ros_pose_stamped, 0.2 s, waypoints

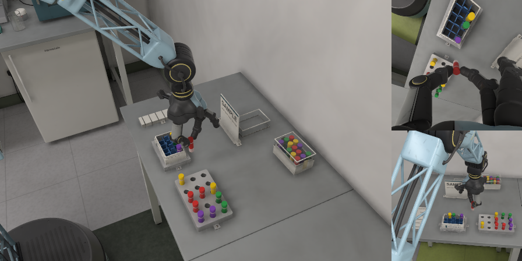R 689 -308 155, 6 2 -100, 94 34 6, 13, tips 0 -20 176, 30 99 175, 0 16 178, -30 96 176. Base. Camera 349 -1009 910, 34 65 -68, 86 -50 -5
pose: {position: {x: 0.6895, y: -0.3077, z: 0.1552}, orientation: {x: 0.573, y: 0.819, z: 0.024, w: 0.019}}
gripper: {position: 0.0130}
thumb: {thumb_x: 0.0000, thumb_y: -0.0199, thumb_z: 0.1757}
index: {index_x: 0.0303, index_y: 0.0988, index_z: 0.1749}
middle: {middle_x: 0.0000, middle_y: 0.0164, middle_z: 0.1781}
ring: {ring_x: -0.0303, ring_y: 0.0961, ring_z: 0.1756}
base: {forward: 0.0000, left: 0.0000, turn_left: 0.000}

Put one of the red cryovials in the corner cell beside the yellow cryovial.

pose: {position: {x: 0.6875, y: -0.2575, z: 0.1550}, orientation: {x: 0.635, y: 0.772, z: 0.022, w: 0.021}}
gripper: {position: 0.0002}
thumb: {thumb_x: 0.0000, thumb_y: -0.0128, thumb_z: 0.1733}
index: {index_x: 0.0303, index_y: 0.0969, index_z: 0.1759}
middle: {middle_x: 0.0000, middle_y: 0.0045, middle_z: 0.1737}
ring: {ring_x: -0.0303, ring_y: 0.0955, ring_z: 0.1760}
